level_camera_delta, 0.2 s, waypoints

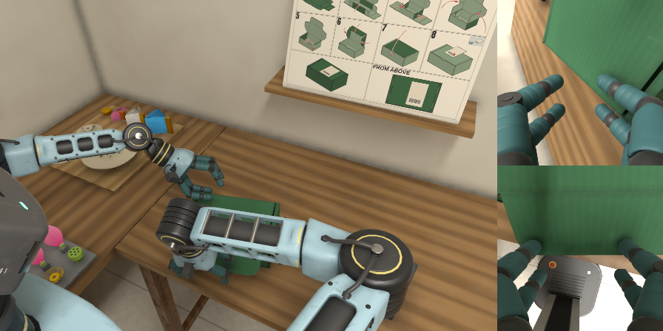R -114 681 447, 5 97 25, 98 0 -20, 80, tips 19 -48 131, 19 48 131, -19 48 131, -19 -47 131. L -108 647 664, 76 64 -11, -64 73 -23, 34, tips 19 25 131, 19 -25 131, -19 -25 131, -19 25 131. Base. Camera 1509, -2 66 75, 100 3 0

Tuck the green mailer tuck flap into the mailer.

R502530510500501500499i500500500m500500500r500500500 L499502500494498500509t500509501i500500500m500500500r500501500 B500500500
